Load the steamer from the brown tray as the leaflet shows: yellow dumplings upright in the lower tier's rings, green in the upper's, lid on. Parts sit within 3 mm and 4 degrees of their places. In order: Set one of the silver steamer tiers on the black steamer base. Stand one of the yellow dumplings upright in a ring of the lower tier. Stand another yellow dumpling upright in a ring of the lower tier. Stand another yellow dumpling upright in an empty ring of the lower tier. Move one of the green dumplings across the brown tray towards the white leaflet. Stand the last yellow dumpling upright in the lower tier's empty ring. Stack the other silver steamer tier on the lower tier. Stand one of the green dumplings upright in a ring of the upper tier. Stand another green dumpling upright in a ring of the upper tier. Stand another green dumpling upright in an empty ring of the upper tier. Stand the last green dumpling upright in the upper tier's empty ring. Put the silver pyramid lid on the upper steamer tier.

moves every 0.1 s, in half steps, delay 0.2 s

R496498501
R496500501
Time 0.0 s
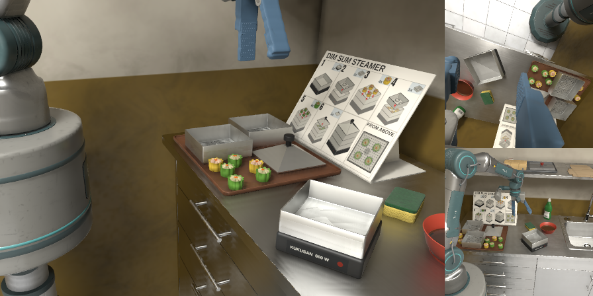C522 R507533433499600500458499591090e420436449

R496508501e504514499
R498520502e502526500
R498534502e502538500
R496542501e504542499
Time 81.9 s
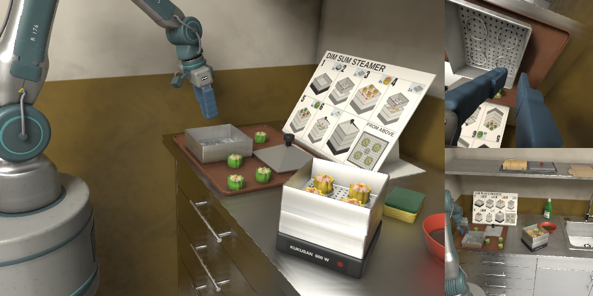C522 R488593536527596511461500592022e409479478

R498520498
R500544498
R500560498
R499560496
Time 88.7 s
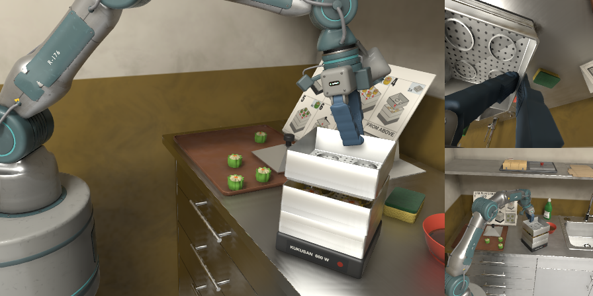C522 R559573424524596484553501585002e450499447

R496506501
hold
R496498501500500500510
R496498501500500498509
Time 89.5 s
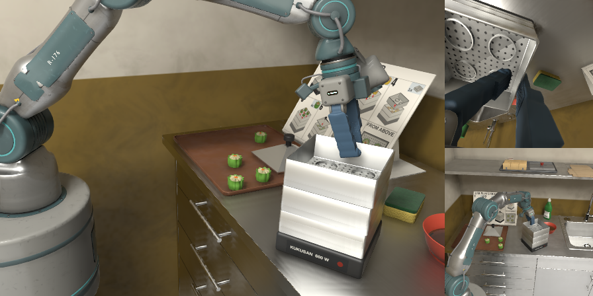C522 R559576424525596484553500585015e450499447

R499494506
hold
hold
hold
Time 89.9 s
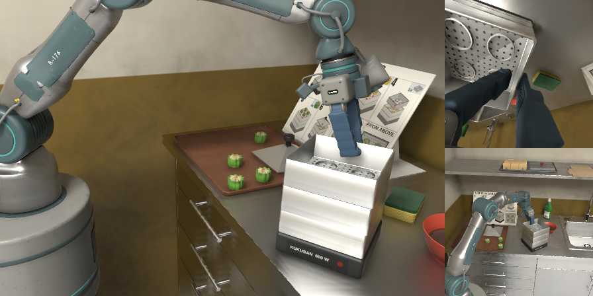C522 R559576425525596484553501585015e450499447

R498476500
R498452502500500500532
R495432505
R491430516500498500500
R483444545500490500500
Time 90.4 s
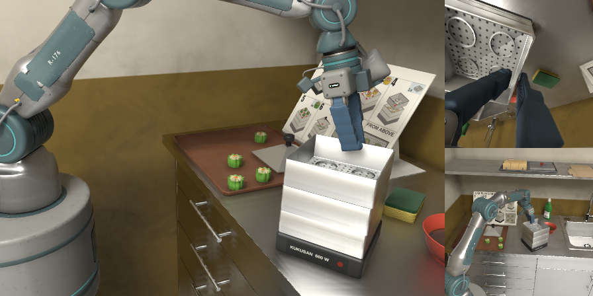C522 R560572425525596484553501585015e450499448

R476466575500484500500
R463490594500480500500
R454508600500476500500
R448522597500476502500
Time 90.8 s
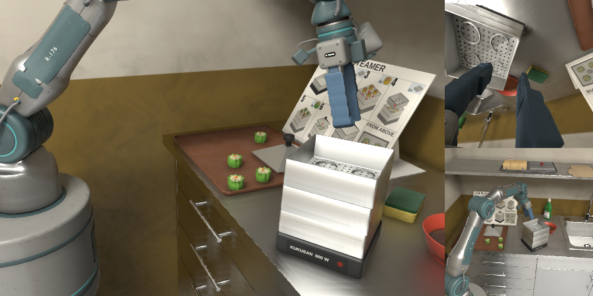C522 R557561434526596485548501588047e445495451

R443530594502476502500
R438538589502476502500
R433540586500478500500
R432544582500478500500
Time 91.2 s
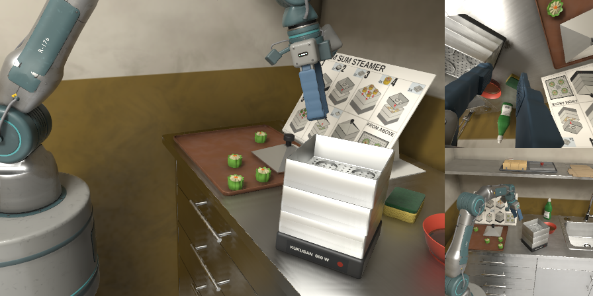C522 R545566456528596491530501595047e432486459

R432546581502478502500
R433550576502478502500
R430550575502478502500
R430552575500478502500
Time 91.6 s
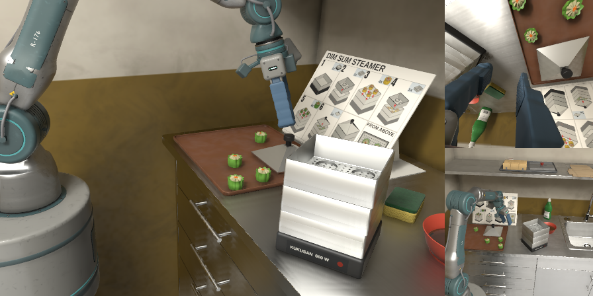C522 R533575472529596494516501599047e425483462

R430552573500478500500
R430552573502478500500
R431548570502478502500
R445540557500484502500
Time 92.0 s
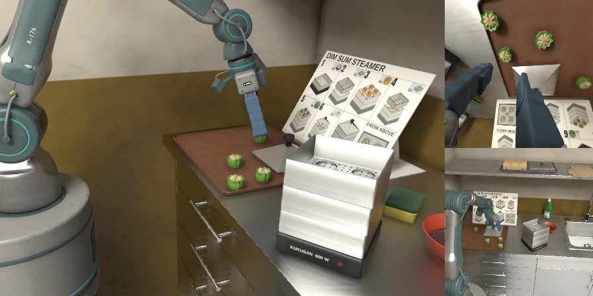C522 R518587487529596499500501600047e418480466

R460528542500488502500
R478512521
hold
R500498498502500500500
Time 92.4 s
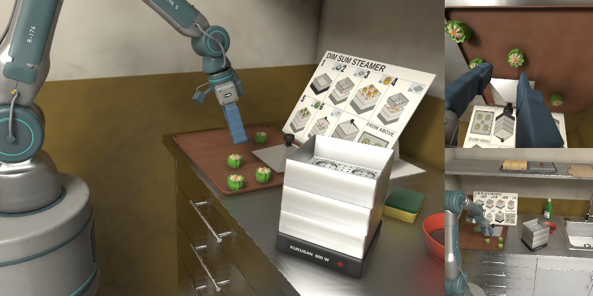C522 R506596500528596503486501599047e415480469

R500498498
hold
R498500498
R498518498
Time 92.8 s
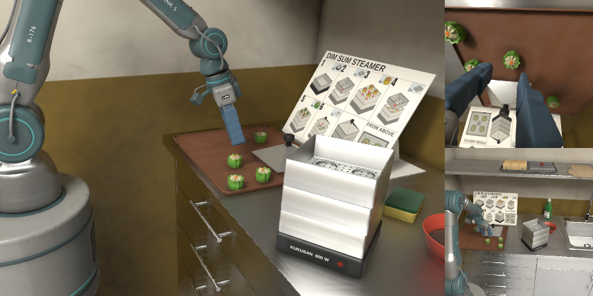C522 R506596500529596504486500599047e415480469

R499540496
R500558498
R498562498
R498546498
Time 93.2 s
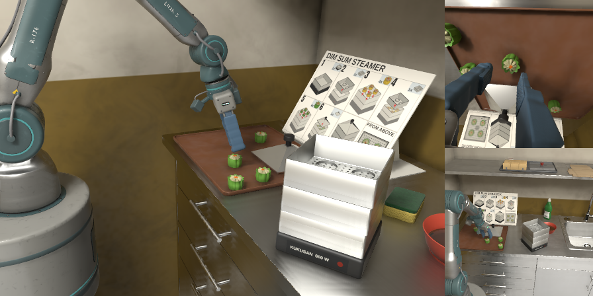C522 R506604500528596504486500599047e420481471

R498524498
R496508499
hold
hold
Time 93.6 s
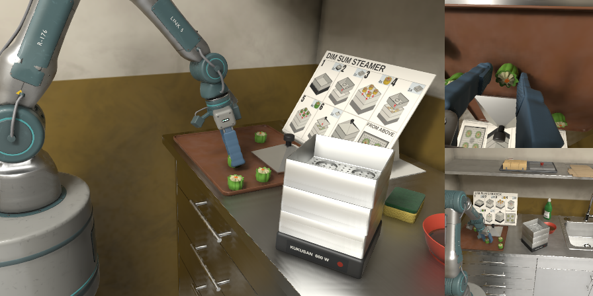C522 R506611500528596504486500599047e424483472

R500498500500500500488
hold
hold
hold
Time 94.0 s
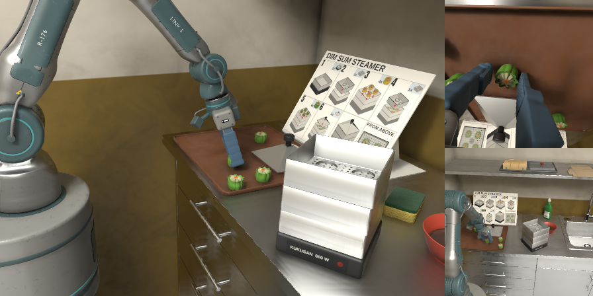C522 R506611500528596504486500599035e424483472

R498494498
R498480500
R498464500
R498454500
